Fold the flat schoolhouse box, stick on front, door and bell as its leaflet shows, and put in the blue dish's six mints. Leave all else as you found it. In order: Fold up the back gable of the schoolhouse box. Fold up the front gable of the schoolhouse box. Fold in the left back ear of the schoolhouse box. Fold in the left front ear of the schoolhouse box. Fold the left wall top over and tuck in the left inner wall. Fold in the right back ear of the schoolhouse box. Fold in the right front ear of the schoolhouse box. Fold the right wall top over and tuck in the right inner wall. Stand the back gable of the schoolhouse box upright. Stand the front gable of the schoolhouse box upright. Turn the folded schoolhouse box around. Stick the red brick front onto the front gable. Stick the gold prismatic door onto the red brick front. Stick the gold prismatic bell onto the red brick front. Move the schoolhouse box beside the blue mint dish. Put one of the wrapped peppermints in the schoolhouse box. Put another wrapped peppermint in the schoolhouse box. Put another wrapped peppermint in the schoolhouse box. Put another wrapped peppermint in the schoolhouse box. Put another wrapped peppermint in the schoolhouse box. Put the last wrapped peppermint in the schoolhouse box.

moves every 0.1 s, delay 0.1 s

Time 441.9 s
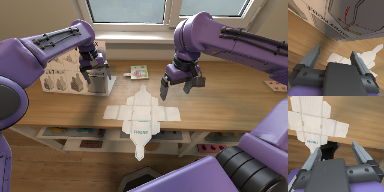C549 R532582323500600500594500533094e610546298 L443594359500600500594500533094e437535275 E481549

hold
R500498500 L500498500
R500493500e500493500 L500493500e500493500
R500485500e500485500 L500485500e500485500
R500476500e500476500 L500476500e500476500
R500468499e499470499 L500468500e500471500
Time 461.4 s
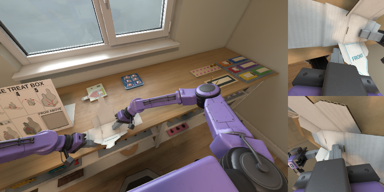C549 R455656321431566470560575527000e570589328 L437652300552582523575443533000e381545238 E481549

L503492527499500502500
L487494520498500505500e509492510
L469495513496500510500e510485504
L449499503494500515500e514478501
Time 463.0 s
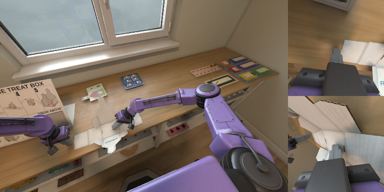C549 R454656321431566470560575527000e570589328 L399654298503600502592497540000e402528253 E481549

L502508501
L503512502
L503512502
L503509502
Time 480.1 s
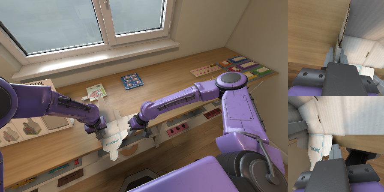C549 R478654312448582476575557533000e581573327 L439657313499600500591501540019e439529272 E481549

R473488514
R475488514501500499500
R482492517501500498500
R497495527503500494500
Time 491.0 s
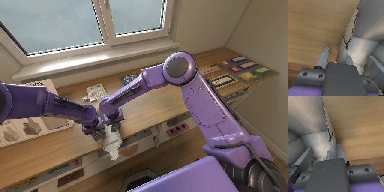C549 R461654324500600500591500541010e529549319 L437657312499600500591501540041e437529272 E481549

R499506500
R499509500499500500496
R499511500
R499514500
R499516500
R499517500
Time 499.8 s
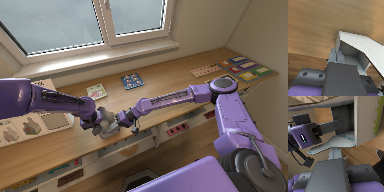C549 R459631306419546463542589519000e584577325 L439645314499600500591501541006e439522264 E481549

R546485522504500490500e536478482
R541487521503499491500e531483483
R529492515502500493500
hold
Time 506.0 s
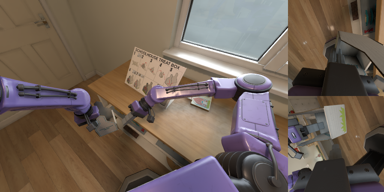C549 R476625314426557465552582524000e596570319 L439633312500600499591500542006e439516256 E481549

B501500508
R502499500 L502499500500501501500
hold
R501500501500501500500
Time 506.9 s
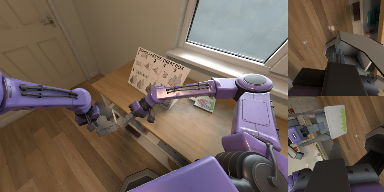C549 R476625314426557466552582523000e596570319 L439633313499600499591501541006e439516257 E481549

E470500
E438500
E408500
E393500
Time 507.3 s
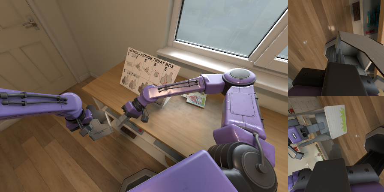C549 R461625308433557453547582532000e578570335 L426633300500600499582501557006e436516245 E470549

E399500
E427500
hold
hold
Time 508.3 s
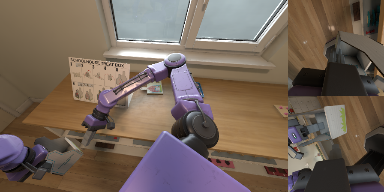C549 R436625288455557432532582547000e536570356 L406633268500600499556501583006e435516220 E449549

R524479540 L511503507500497499500
R532475552500500500510 L523506514499494498500
R537474561500500500507 L536510523498490496500
R539476566500500500506 L545513529498488495500e507511522
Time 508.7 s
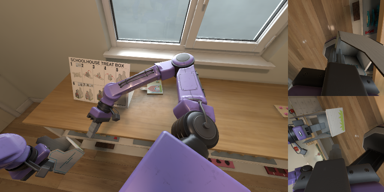C549 R443619300454557432532582547010e551570354 L410634270501600499553501585006e438517223 E449549

R540479568 L551513534497486493500e500514521
R540481570501499499510 L554512537497485492500e494517520
R541484570504498499500 L554508538497484490500e488519518
R541486571508496498511 L555505539497484488500e488520519
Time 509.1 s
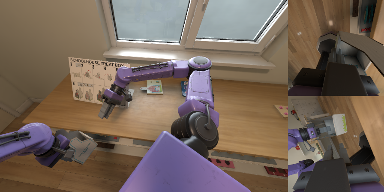C549 R455613321454558432532582548022e565572350 L425638280508600496540501592006e437522230 E449549

R541489572514494498500 L554501539497484487500e484522517
R541491573519492497510 L554499540497484485500e487523518
R541495573523490495500 L553496540497483484500e484526517
R541498573525489494506 L553495541497483482500e483528517
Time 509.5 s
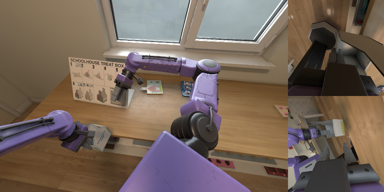C549 R468609343459567439530574561043e569573348 L442639293522597495523500597006e433529235 E449549

R541502573526488493500 L553494541498482481500e484529517
R541506573526487493500 L552494542499482480500
R540511572526487492500 L552494542500482478500
R540517571526486491500 L552495542501482477500
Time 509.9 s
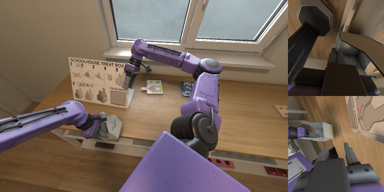C549 R480610365470584455525553581049e569571348 L458638306542591498505500600006e429538241 E449549

R539525569525486490500 L553496542502481475500
R537532566525485490500 L553497542503481474500
R534542560524485489500 L553498541505480472500
R530551553523485489500 L553499540507480471500
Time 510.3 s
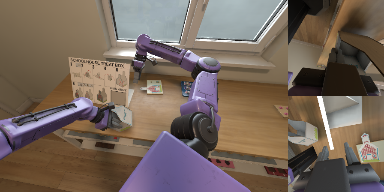C549 R492618386484595475515528595049e567571349 L474636319563577510485500599006e426549245 E449549

R524558543521486489500e496509503 L554501539509479470500
R518561533518488490500e496511503 L554504538510479470500
R512558522514491492500 L553506535512480470500
R508549514509494495500 L549508532512481472500
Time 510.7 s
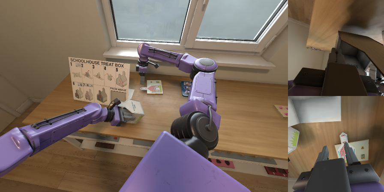C549 R499635400497600494503507600049e565573350 L491637331579553530464500593006e422566248 E449549

R504533508 L539510525511484478500
R502518503503498499500 L528512517508487484500
L515511510505492491500
L508510504
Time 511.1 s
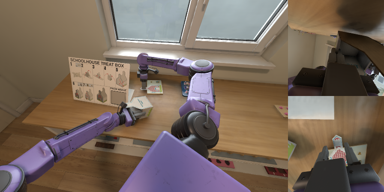C549 R500645402500600499499501600049e564574350 L504639339583529548450500586006e421586248 E449549

hold
hold
hold
L500502499500500500500
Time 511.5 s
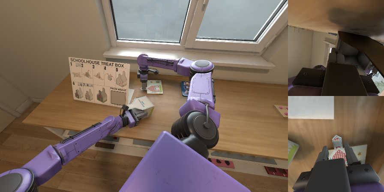C549 R501645402500600500499500600049e565574350 L505641340582526551448500585006e421589248 E449549

hold
hold
hold
R502506502500501500500
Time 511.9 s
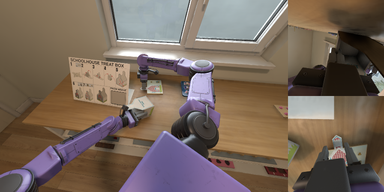C549 R501645402500600500499500600049e565574350 L505641340582525551448500585006e421590247 E449549

R504512504
R505517505500502500500
R504519504
R502518502
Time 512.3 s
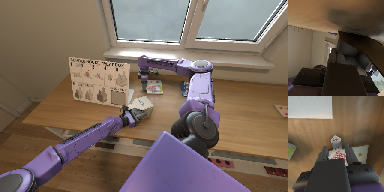C549 R502650403500600500501500600049e564575351 L505641340582525551448500585006e421590247 E449549

R501516501
hold
R500505500
R500502500
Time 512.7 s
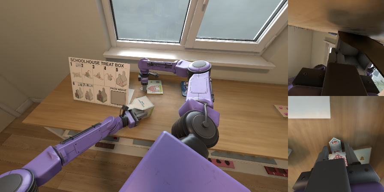C549 R502654404500600500501500600049e563576351 L505641340582525551448500585006e421590247 E449549

hold
hold
R500500500500500500460
R500500500500500500460
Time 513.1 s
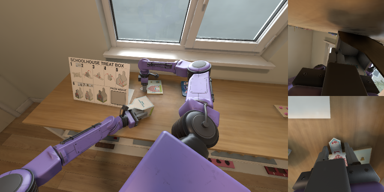C549 R502654404500600500501500600032e563576351 L505641340582525551448500585006e421590247 E449549

R500500500500500500468
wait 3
R500492500500499500500
R499483499500498501500
R498469495499495502500
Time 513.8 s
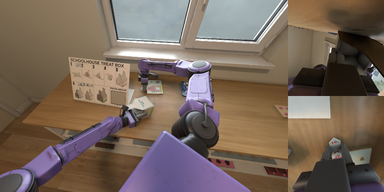C549 R502652404500600500500500600031e564575351 L505641340582525551448500585006e421590247 E449549

R496457490498492503500
R492448480497489504500
R488443469497486505500
R482444456497484506500
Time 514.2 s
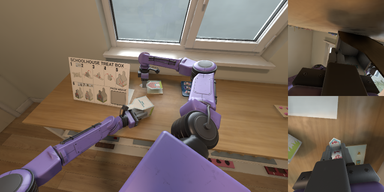C549 R500638399496600498490502600031e568574349 L505641340582525551448500585006e421590247 E449549

R478449445497482506500
R474457435497482507500
R471466429497482507500
R470476425497482507500
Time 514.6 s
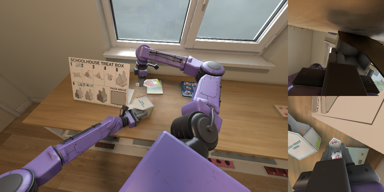C549 R493623381489599495472502596031e573574346 L505641340582525551448500585006e421590247 E449549

R469483424497482507500
R470492427497483507500
R472498433498484507500
R477504445498487506500
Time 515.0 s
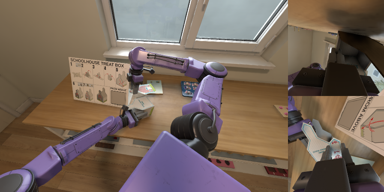C549 R484619358483598490455501589031e574574346 L505641340582525551447500585006e421590247 E449549

R483506458499490505500
R489506474
R495504486499497502500
R498502495
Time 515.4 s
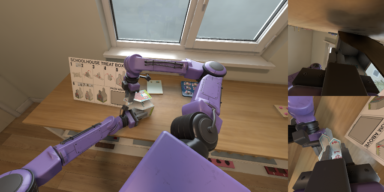C549 R479621348480597488447500585031e573574346 L505641340582525551447500585006e421590247 E449549

hold
hold
hold
R503504493
R506508486
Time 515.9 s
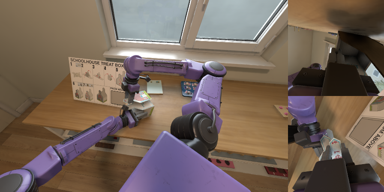C549 R479621347480597487447500585031e574574346 L505641340582525551448500585006e421590247 E449549

R508512480
R509514479500501499500
R506514483
R503512489
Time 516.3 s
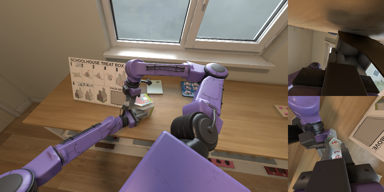C549 R481625342480597488448500585031e576576344 L505641340582525551447500585006e421590247 E449549

hold
R500504498500500500519
hold
hold
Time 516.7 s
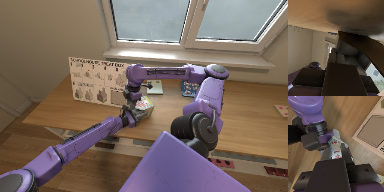C549 R482627340481597488448500585050e577576344 L505641340582524551447500585006e421590247 E449549

hold
hold
R501496501
R503493502500500500490
R509492506
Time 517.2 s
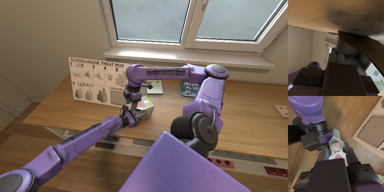C549 R482626340480597488448500585042e577576344 L505641340582525551448500585006e421590247 E449549

R517494510500500500478
R527499516e522511484
R534504521500500500480e527513478
R537509522
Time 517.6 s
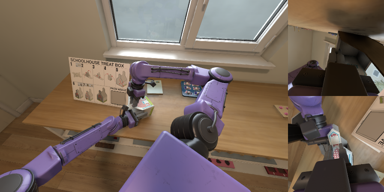C549 R489625344480597488448500585000e583579340 L505641340582525551448500585006e421590247 E449549

R535511521
R527512516
R518513510
R509513505
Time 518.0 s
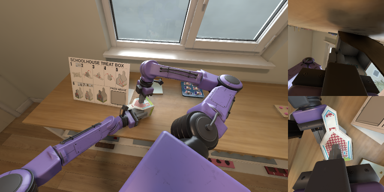C549 R498629350480597488448500585000e589583333 L505641340582525551448500585006e421590247 E449549

R503511502
R500507501
R499504500
hold
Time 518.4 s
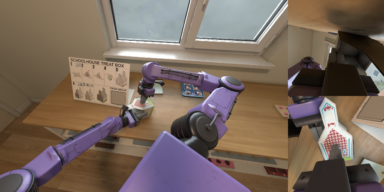C549 R499631351480597488448500585000e590583333 L505641340582525551447500585006e421590247 E449549

hold
hold
R502499503
R504496508500501499500
R510495520500503498500
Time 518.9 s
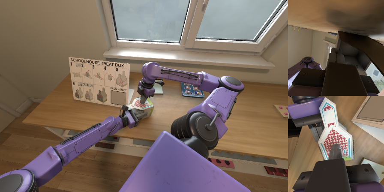C549 R499631351481597488448501585000e590583333 L505641340582525551447500585006e421590247 E449549

R515496533500507497510
R522501549501510495508
R527507561501513494520
R531512571501515493500
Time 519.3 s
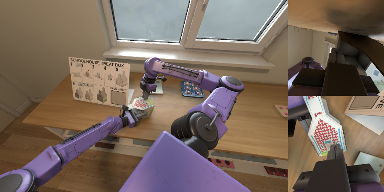C549 R505630364484598490456502590008e589583333 L505641340582525551447500585006e421590247 E449549

R534514575502517493526
R535515578502517492500
R535516578503517492500
R535517579503517492500
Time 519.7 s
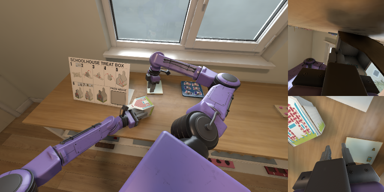C549 R515635387490599493472504596034e585580338 L505641340582525551448500585006e421590247 E449549

R534518578504518493500
R533519576504517493500
R531519570504516494500
R526518560504514494500
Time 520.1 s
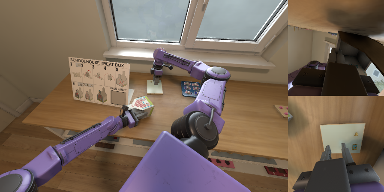C549 R525641410496600496491503600034e576577345 L505641340582525551448500585006e421590247 E449549

R521517547504511495500
R513512530
hold
hold
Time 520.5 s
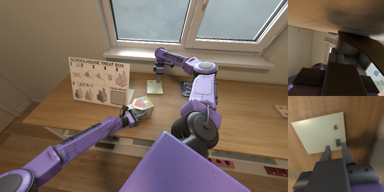C549 R530645422500600499500501600034e568575349 L505641340583525551448500585006e421590247 E449549

hold
hold
hold
R500505501
R499510501
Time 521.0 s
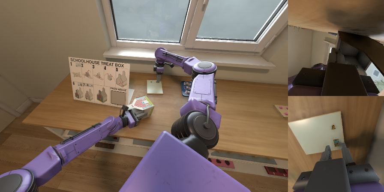C549 R530645423500600500500500600034e567575349 L505641340582525551448500585006e421590247 E449549

R499516501
R498519501
R499519501
R499517501
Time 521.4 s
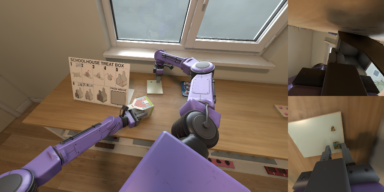C549 R530651423500600500500500600034e566576350 L505641340582525551448500585006e421590247 E449549

R500512501
hold
hold
R500501500500499500466
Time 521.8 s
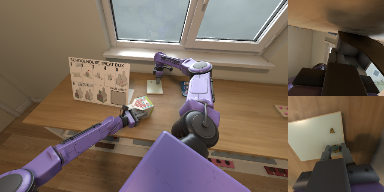C549 R530653423500600500500500600034e565576350 L505641340582525551448500585006e421590247 E449549

hold
hold
R500501501500500500500
hold
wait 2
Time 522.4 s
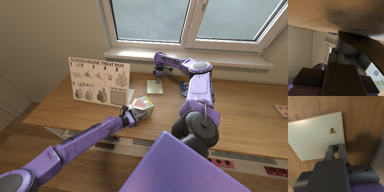C549 R530653423500600500500500600016e565576351 L505641340582525551447500585006e421590247 E449549

R499496498
R497491493500498501500
R493484481499496502500
R489479468498493503500
R483475452497489504500
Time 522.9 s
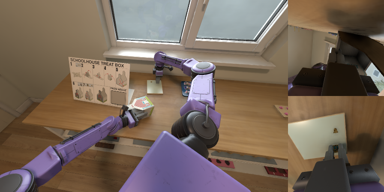C549 R528650419499600500497500600016e570576348 L505641340583525551448500585006e421590247 E449549

R479474440497486505500
R475473431497484507500
R474472426496483507500
R473472424496482508500e531510474
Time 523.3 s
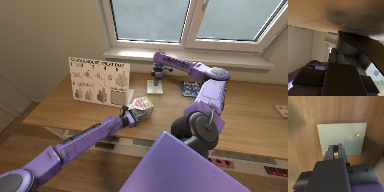C549 R521641400493600497481502598016e582580340 L505641340582525551448500585006e421590247 E449549

R473472423496482507500e525510476
R473473423497482508500e521508478
R473474424497483508500
R473477427497484508500
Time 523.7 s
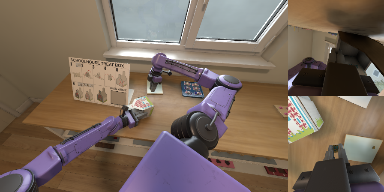C549 R513633376486599493463502593016e590583333 L505641340582525551448500585006e421590247 E449549

R475482433497485507500
R479488444498487506500
R484493457498490504500
R490497473499494503500
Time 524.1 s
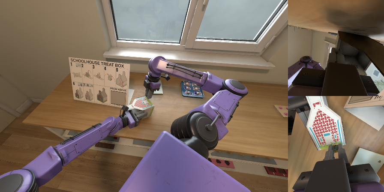C549 R506629358481597489450500587016e593585329 L505642340582525551448500585006e421590247 E449549

hold
hold
hold
hold
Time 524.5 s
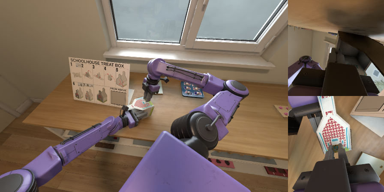C549 R505628354480597487448500585016e593585329 L505642340582525551448500585006e421590247 E449549

R498506499
R497512498
R497515497
R497513498
R498508499
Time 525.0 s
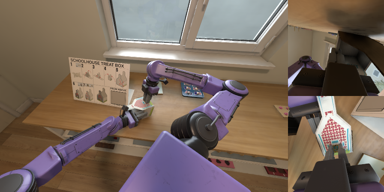C549 R504632354480597487448500585016e593585329 L505642340582525551448500585006e421590247 E449549

R499504499500500500518
hold
R500502500
hold
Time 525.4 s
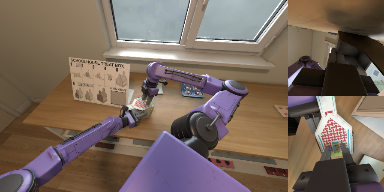C549 R504633354480597488448500585034e593585329 L505642340582525551447500585006e421591247 E449549

R500501500
R501498501
R501494501500500500489
R502491502
R502489501
R502492501
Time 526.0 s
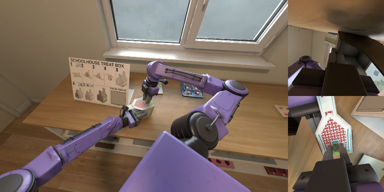C549 R505631354480597488448500585023e593585329 L505641340582525551448500585006e421590247 E449549

hold
hold
R500500500500500500483
hold
